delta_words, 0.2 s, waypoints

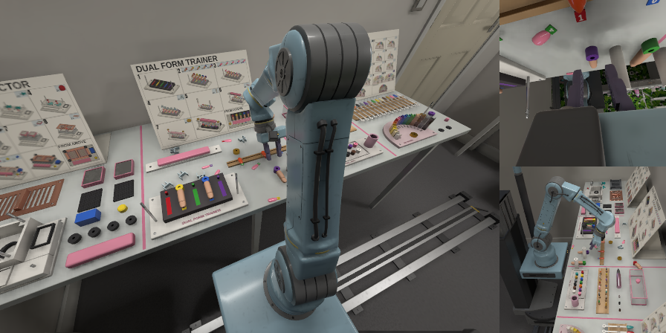R 69 444 442, 20 87 -45, 91 0 41, 30. Base. Camera 502, 0 75 66, 100 0 0

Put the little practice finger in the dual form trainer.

R right 3 down 4 near 1 tipaway 0 open 1
